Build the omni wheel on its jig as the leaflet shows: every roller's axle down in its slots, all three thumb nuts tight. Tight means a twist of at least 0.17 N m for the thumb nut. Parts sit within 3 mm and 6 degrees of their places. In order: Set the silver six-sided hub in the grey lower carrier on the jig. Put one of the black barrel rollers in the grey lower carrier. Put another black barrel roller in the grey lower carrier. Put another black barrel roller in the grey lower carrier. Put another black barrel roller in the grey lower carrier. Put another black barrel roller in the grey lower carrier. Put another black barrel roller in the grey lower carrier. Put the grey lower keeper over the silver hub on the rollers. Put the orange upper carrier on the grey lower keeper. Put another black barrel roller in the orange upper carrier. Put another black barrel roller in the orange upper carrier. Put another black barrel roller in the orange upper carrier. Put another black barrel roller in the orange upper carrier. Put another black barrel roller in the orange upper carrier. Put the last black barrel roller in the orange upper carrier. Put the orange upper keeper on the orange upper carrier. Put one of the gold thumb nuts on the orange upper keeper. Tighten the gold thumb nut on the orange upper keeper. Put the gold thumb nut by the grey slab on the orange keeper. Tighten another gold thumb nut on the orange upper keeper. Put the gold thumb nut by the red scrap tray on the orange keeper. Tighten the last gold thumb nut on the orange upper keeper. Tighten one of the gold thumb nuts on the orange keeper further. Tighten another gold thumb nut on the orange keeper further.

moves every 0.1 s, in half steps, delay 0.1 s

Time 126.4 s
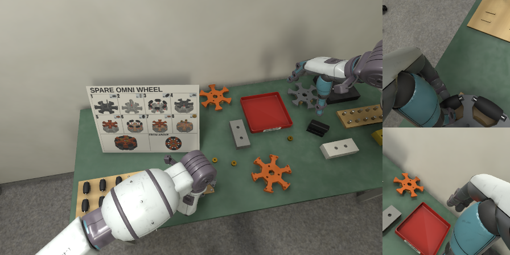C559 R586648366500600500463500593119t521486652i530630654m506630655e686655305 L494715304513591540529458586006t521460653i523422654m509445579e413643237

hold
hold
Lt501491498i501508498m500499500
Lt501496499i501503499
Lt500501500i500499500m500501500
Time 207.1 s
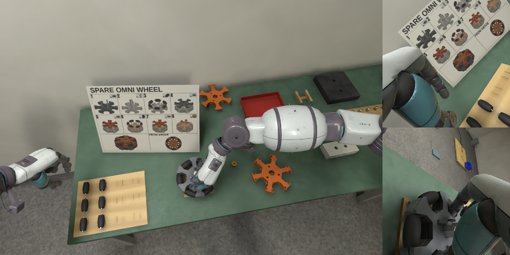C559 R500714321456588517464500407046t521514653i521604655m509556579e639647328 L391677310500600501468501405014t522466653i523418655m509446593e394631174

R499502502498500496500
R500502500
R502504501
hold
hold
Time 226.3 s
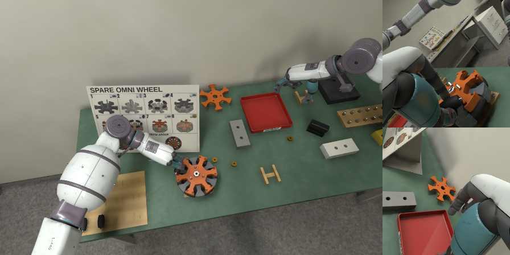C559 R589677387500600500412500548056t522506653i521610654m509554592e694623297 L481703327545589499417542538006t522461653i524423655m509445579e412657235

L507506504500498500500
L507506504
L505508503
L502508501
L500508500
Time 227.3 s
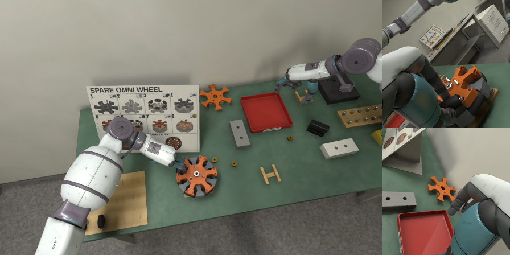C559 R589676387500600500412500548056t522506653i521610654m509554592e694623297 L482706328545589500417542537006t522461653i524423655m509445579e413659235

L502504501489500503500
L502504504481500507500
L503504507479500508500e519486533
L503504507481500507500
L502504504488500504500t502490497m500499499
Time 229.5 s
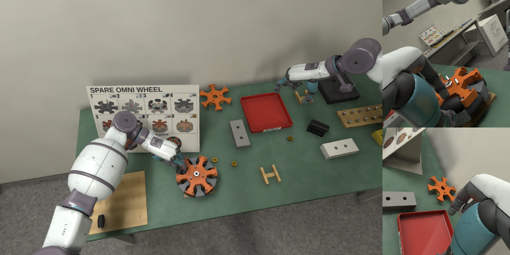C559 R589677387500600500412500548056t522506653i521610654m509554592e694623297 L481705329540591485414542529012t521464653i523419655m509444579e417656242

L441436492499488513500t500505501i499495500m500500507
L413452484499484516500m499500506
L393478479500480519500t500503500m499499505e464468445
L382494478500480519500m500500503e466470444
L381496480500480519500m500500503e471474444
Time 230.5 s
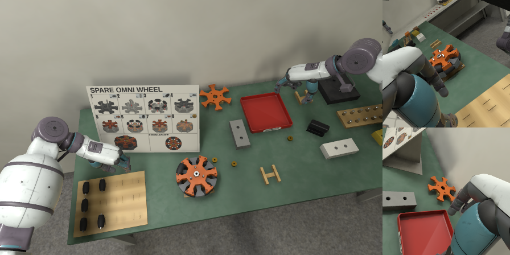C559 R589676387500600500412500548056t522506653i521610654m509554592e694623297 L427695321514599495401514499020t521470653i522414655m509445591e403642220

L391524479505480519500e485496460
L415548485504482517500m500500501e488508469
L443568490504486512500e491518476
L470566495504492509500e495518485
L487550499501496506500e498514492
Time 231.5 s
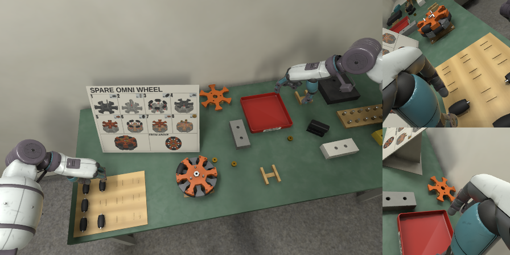C559 R589676387500600500412500548056t522506653i521610654m509554592e694623297 L403711317500600500401500483020t521470653i522414655m509446593e399644210

L512546500502502501500t500499500i500503500
L509554501t500496500i501506500
L504544500i501506500
L503526499t500496500i501506500
Lt500496500i501506500
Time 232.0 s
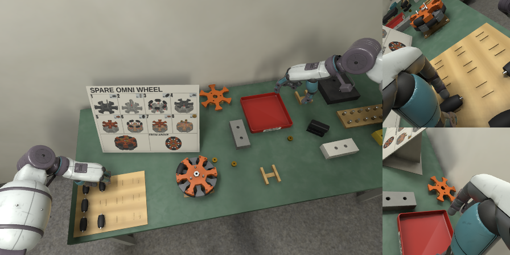C559 R589677387500600500412500548056t522506653i521610654m509554592e694623297 L405721316500600500401500484014t521467653i523420655m509446593e400649210

Li500500499
L500500500t500497500i500498499
Lt500501500i500502500
Lt500497499i500507499m500500499
Lt500493498i501511498m500501496
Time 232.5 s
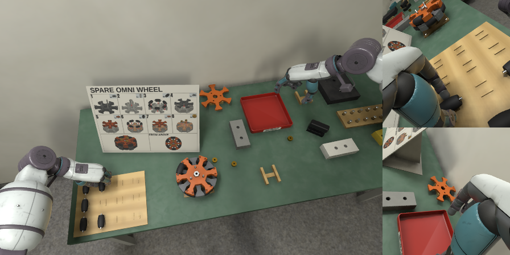C559 R589676387500600500412500548056t522506653i521610654m509554592e694623297 L405722317500600501401500484010t522464653i524422655m509445593e400649210

Lt501490497i502512496
Li502511497m500500496
Lt501490498m500500496
L500496500m500500496
L501476498m500500496e498484499
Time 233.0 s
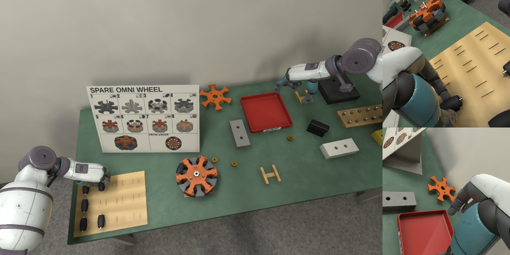C559 R589676387500600500412500548056t522506653i521610654m509554592e694623297 L405722317500600501401500484007t521463653i524425655m509446587e400649210

L503448499501498498500m500500496e496474491
L507412500504496498500e494466480
L518394497504494498500m500500496e492464474
L545392495508490495500e489466458
L576412491510486492500e486478447
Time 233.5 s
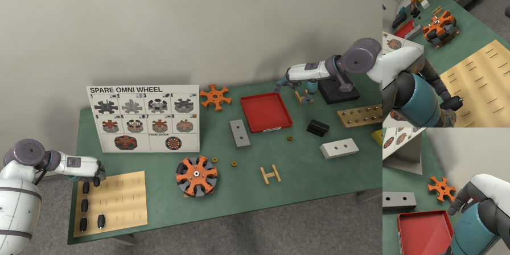C559 R589676387500600500412500548056t522506653i521610654m509554592e694623297 L408702317501600504402502480007t521463653i524425655m509446581e398642206

L603450489512482489500m500498498e486494439
L622478489516480486500e487504433
L631498487517480484500e489510434
L633502486518480483500e492512445
L633504486516480482500e493514454
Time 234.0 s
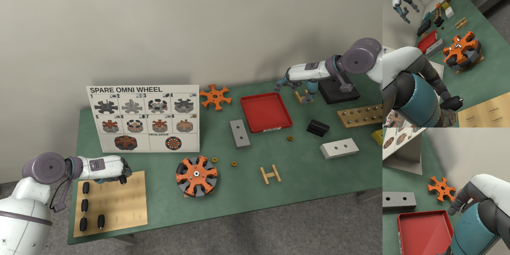C559 R589676387500600500412500548056t522506653i521610654m509554592e694623297 L438692314508598516407514465008t521463653i524425655m509444578e395640191

L633502486516480482500e496514460
L633502486516480482500e497510470
L631506487516480482500e498506480
L616530487514482481500t502489497e499514490
L598542490513484482500e499514494
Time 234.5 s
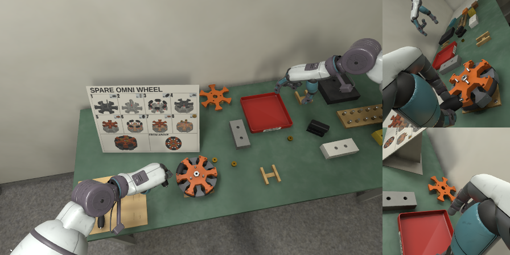C559 R589677387500600500412500548056t522506653i521610654m509554592e694623297 L473693311517593531419531451008t521463653i524425655m509444578e394642182

L565550493511488486500e500518500
L535544496508492491500
L514526497
L506510499502500497500
hold
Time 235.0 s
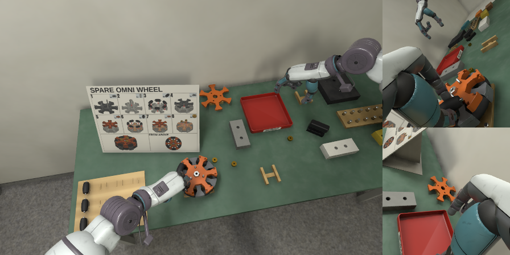C559 R589676387500600500412500548056t522506653i521610654m509554592e694623297 L485702310522589539426542447008t521463653i524425655m509444578e394645182

L500502500
hold
L500504500500496500500
L499508502498494499500
L499510502
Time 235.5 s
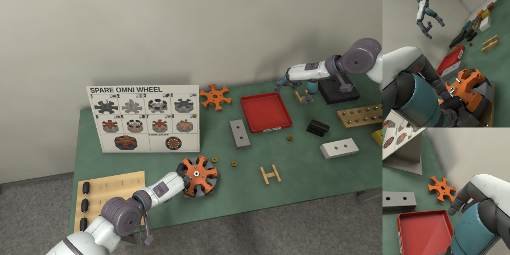C559 R589676387500600500412500548056t522506653i521610654m509554592e694623297 L485703310522589539427542446008t521463653i524425655m509444578e394645182

L500510500500498500500
L500510500
L500508500
L501506498
L501504498
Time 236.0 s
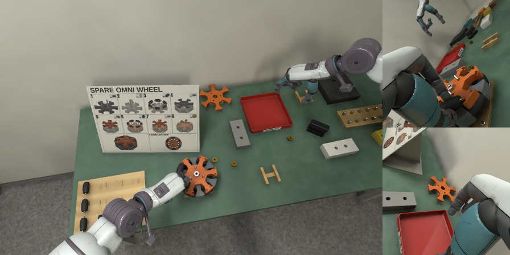C559 R589676387500600500412500548056t522506653i521610654m509554592e694623297 L485706310522589539428542445008t521463653i524425655m509444578e394646182

L501504498
L500504500497500498500t503490497i501510497
L499504502490500494500
L497504505486500489500
L497504505483500485500
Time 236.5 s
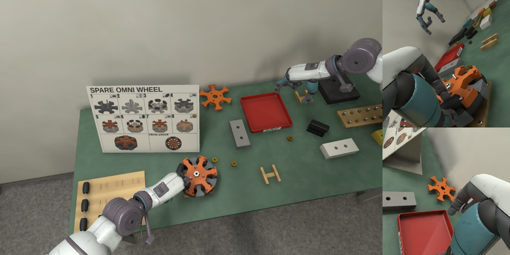C559 R589676387500600500412500548056t522506653i521610654m509554592e694623297 L485707310526590534430542443008t522463653i524425655m509444578e394647184

L495506504485500486500
L496504502491500492500
L499506502
L500508500
L500508500
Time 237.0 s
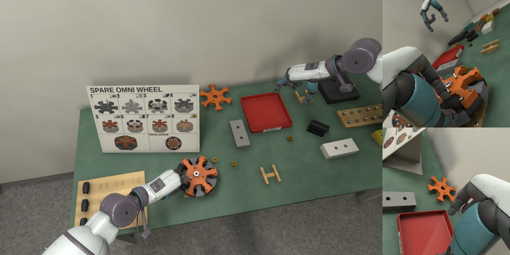C559 R589676387500600500412500548056t522506653i521610654m509554592e694623297 L485708311532591527432542439008t522463652i524425655m509444578e394649185

hold
L500504500
hold
hold
Lt501493499i501508498
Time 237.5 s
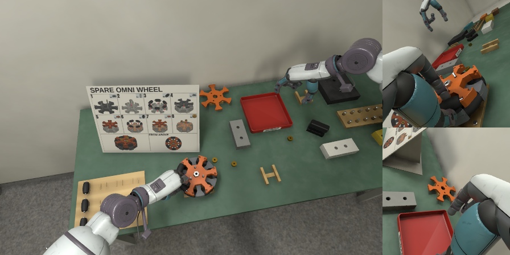C559 R589676387500600500412500548056t522506653i521610654m509554592e694623297 L485709311532591527432542439008t522462652i524424655m509444578e395650185

L499498502t500497499i500503499e501492506
Lt500500499i500499500
L500500500t500501500
Li500499500
Lt500501500i500499500
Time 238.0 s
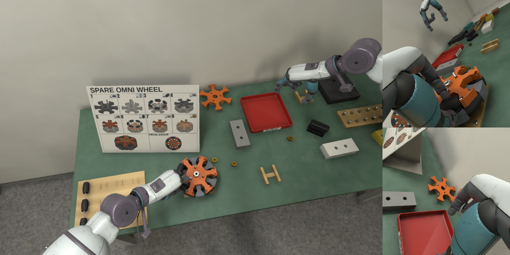C559 R589677387500600500412500548056t522506653i521610654m509554592e694623297 L485709311532591527432542439011t522464652i524423655m509444578e395649185

Lt501501500i500498500
L498496499
L493478496t500501500m500500502
L483458489499502502500t499502501i499497500m500501507
L465440481497508508500t499506501i499493500
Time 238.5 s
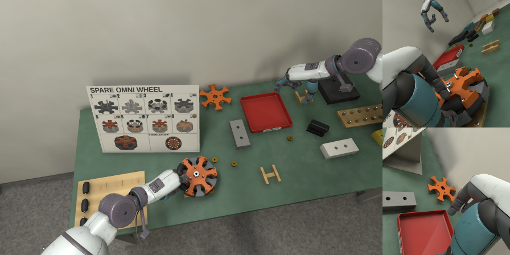C559 R589677387500600500412500548056t522506653i521610654m509554592e694623297 L483704310531591527432541440013t522466653i523420655m509444581e394648183

L444436477497514512500t499504501m500501508
L417454470495518516500m500499505e498478466
L396478464494522517500t500501500m500500503e499484464
L385492462491522518500m500500503e499490464
L382500460491522518500e500492474
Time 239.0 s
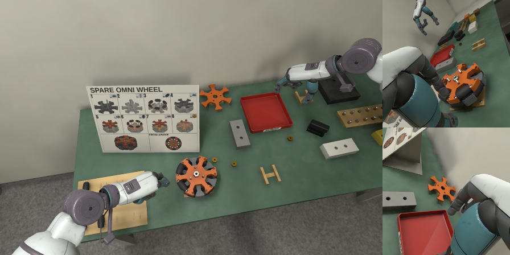C559 R589676387500600500412500548056t522506653i521610654m509554592e694623297 L464695302523595521419531449020t521470654i523414655m509445589e394644175

L383500461491522518500m500500502e500492481
L383500461489524517500m500500502e500494493
L383498461488524519500e500492500
L383502461488522519500e500492500
L385510462488522516500e500496507
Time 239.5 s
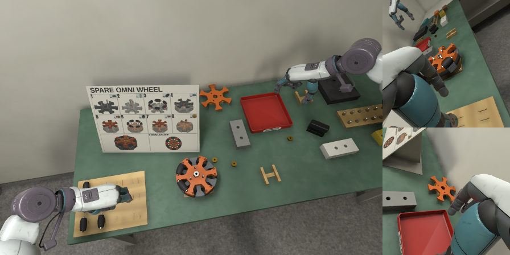C559 R589677387500600500412500548056t522506653i521610654m509554592e694623297 L432694291511599510407514466020t521470653i523414655m509445592e394642170

L391526463488522516500e499498516
L414552472489520514500
L441570482490516513500
L469568490492510509500
L486550496494506506500
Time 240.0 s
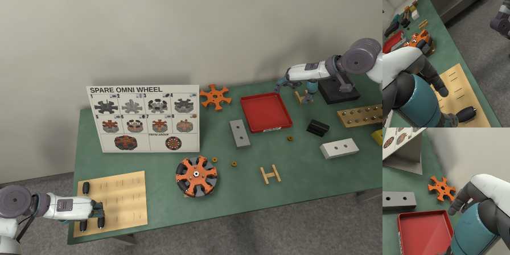C559 R589677387500600500412500548056t522506653i521610654m509554592e694623297 L410706283502600501402502481021t521470653i523414655m509445592e394643172

L497526498
L500508500
hold
hold
L508524503
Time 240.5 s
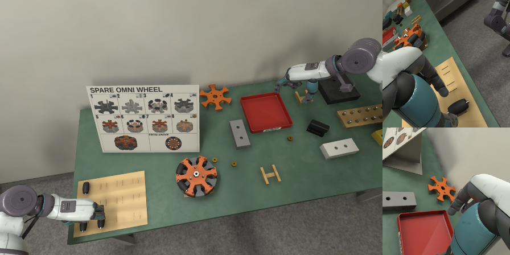C559 R589676387500600500412500548056t522506653i521610654m509554592e694623297 L409711283500600500401500483021t521470653i523414655m509445592e394645174

L515546502502502501500t500498500i500502500
L511554502t500494500i500505500e501510503
L503544502i500505500e501506503
L502526501t500495500i501506500e500502504
L501510498t500495500i501506500
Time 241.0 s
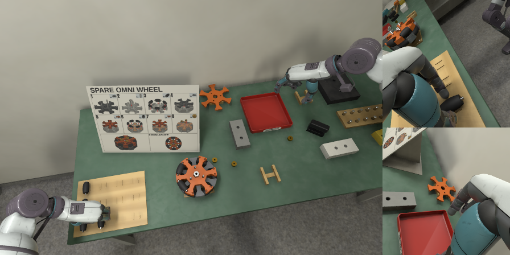C559 R589676387500600500412500548056t522506653i521610654m509554592e694623297 L411721283500600500401500484013t521465653i523418655m509445592e394647175

Lt500496500i501506500
Lt500500499i500501500
Lt500496498i500505498m500500499
Lt501491497i501509497m500501496
Lt501487497i502511497
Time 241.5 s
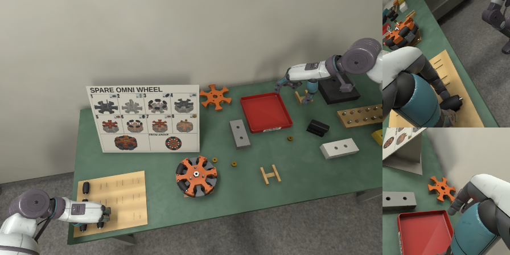C559 R589676387500600500412500548056t522506653i521610654m509554592e694623297 L411721283500600500401500484009t521463653i523423655m509445592e394647175

Lm500500496
L500500500m500500496
Lt501490498m500500496
L500496500m500500496
L502476501500502500500
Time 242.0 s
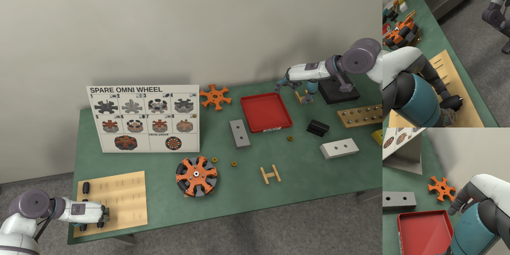C559 R589676387500600500412500548056t522506653i521610654m509554592e694623297 L411721283500600500401500484007t521462653i524423655m509446585e394647175

L504448500502506501500t502489497m500500496
L509414501502512501500
L520394503503518502500m500499497e500472507
L548396511506530506500e501468522
L577412517506542509500e501472536
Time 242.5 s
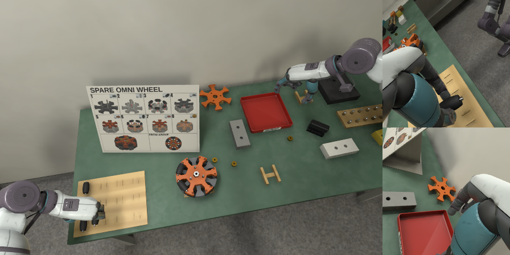C559 R589676387500600500412500548056t522506653i521610654m509554592e694623297 L414702284498600503400498494007t521462653i524423655m509445580e394643175

L606448523507550511500e503484556
L623478529509556512500e506488570
L632496530508558514500e510490586
L631500527507558516500e515486594
L631502527506556518500e522488605
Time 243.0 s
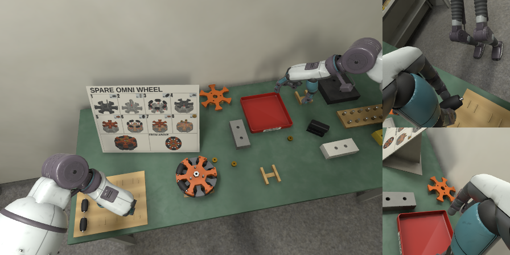C559 R589677387500600500412500548056t522506653i521610654m509554592e694623297 L443693291490599514410485541007t521462653i524423655m509445579e395638190

L632498530506556518500e529482612
L630500529503556518500e538478620
L630500529505556519500e550478628
L631502527503554521500e563476633
L629508528502554523500e572478631
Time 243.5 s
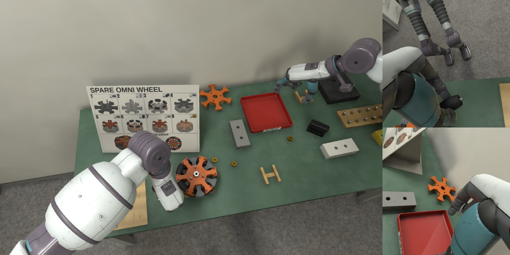C559 R589677387500600500412500548056t522506653i521610654m509554592e694623297 L478693299484595526446469579007t521462653i524423655m509445579e404633221

L612520525502552523500e576486620
L592540519502546523500e574500605
L559546511501534517500e553506570
L532540506500522512500e531508541
L511520502501510506500
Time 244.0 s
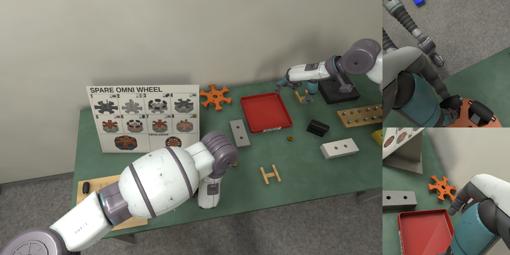C559 R589677387500600500412500548056t522506653i521610654m509554592e694624297 L501701304478591535488462592007t521462653i524423655m509445579e422631250

hold
hold
hold
hold
L502504501500498500500
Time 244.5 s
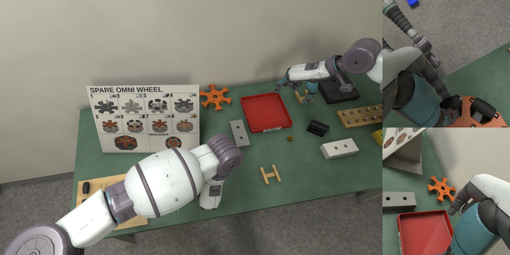C559 R589676387500600500412500548056t522506653i521610654m509554592e694623297 L502702304477591536491462592007t521462653i524423655m509445579e424631252

L504508500502496501500
L506510499502496501500
L507510497502496501500
L506510499
L503510499
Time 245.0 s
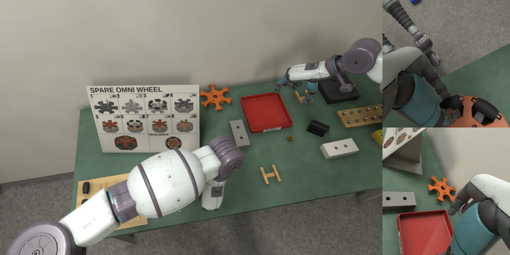C559 R589676387500600500412500548056t522506653i521610654m509554592e694623297 L503705304475590536488460591007t521462653i524423655m509445579e425633253

L500510500
L500508500
L502506501
L502504501
L502504501t503489497m500500499
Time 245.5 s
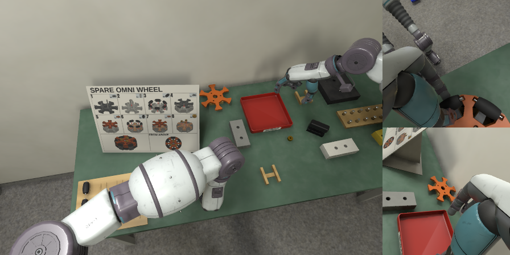C559 R589676387500600500412500548056t522506653i521610654m509554592e694623297 L504707304476590536488460591007t521462653i524423655m509445579e425634253

L500504500499500497500
L498504499502500489500
L496502500503500480500
L494502499504500479500
L492504497504500479500
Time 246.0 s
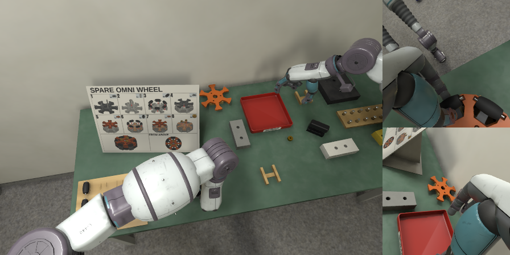C559 R589676387500600500412500548056t522506653i521610654m509554592e694623297 L504708304486592537484461590007t522462653i524423655m509445579e421637249

L496506500
L498506499e492500490
L500508500
L500508500
hold
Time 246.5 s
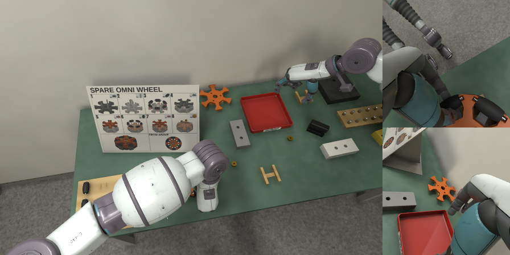C559 R589677387500600500412500548056t522506653i521610654m509554592e694623297 L503709304490592538482461590007t522462653i524423655m509445579e418638246

hold
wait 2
Lt501495499i501505499
L499500502t499500500i500501500
Lt500501500i500499500
hold
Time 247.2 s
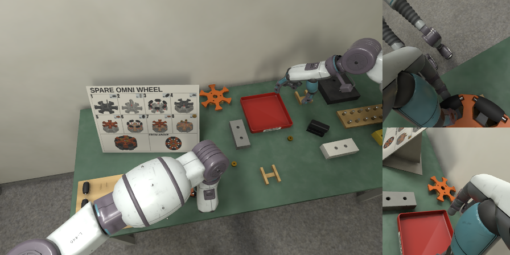C559 R589676387500600500412500548056t522506653i521610654m509554592e694623297 L503709304491592538482461590009t522462653i524423655m509445579e418639246

L500502500t501500500i500499500
Lt501501500i500499500
Lt500503500i499497500
hold
Lt500503500i500499500
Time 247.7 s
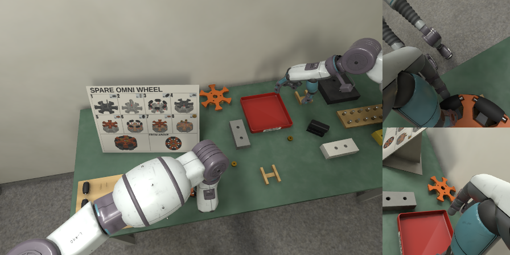C559 R589676387500600500412500548056t522506653i521610654m509554592e694623297 L503709304491592538482461590011t522464653i524420655m509445579e418639246

hold
L500496500
L500478493
L497456486499496497500t501504500i500499500
L471438487497480489500t500505500i499495500m500501506e473478460
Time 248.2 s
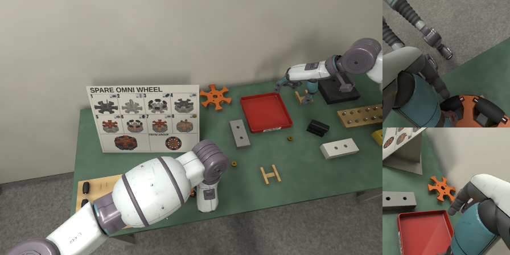C559 R589677387500600500412500548056t522506653i521610654m509554592e694623297 L503708303491592538482461590014t522466653i524419655m509445579e418638245

L437434492493464484500t500503500m500502509e455480432
L400454494491456480500t499501500m500502509e441498405
L377480497491456480500m499500507e442510396
L366498497490456482500m499498504e448514395
L366500497491458485500m500499503e457518403
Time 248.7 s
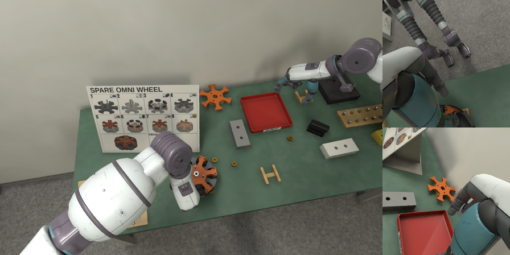C559 R589676387500600500412500548056t522506653i521610654m509554592e694623297 L481695301493595529447472580020t522470653i523414655m509447590e404636221

L368500496492458486500m500500502e466514411
L370502497491456488500e472514419
L368500496491456488500e479508428
L368502496490456489500e484506438
L367498498491456492500e488506450
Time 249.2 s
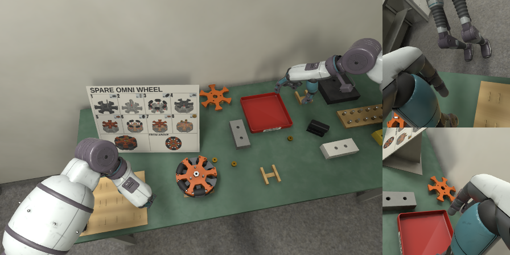C559 R589677387500600500412500548056t522506653i521610654m509554592e694623297 L446695299497598519417487554020t522470653i523414655m508446592e397639200

L370502497491456492500e491506457
L371502495491456492500e493506465
L370500497490456494500e496500476
L369510494489454495500e497504486
L376520499490454496500e498506492
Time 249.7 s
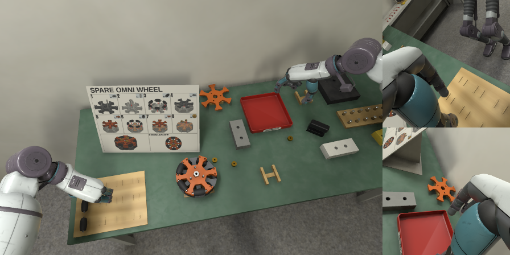C559 R589677387500600500412500548056t522506653i521610654m509554592e694623297 L414695298499600509402497521020t521470653i523414655m508446592e395641193

L400546499489458498500e500514496
L430570499491464499500e500522500
L462568500494476501500e499520502
L485552502497486501500e500514500
L498526503499494502500
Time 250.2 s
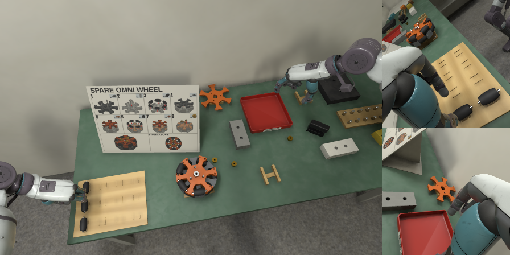C559 R589676387500600500412500548056t522506653i521610654m509554592e694623297 L391708297501600500401501486020t521470653i523414655m508446592e395645193

L502508501
hold
hold
L506522501502500501500
L512544503t500499500i500503500
